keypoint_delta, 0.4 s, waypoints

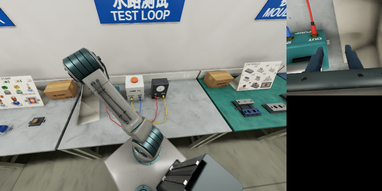R -390 616 555, -24 96 13, -96 -21 -16, 45. Base. Head -42 50. Camera 804, 0 77 64, 100 0 0

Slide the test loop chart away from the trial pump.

R447404560430492436454460429 E501500
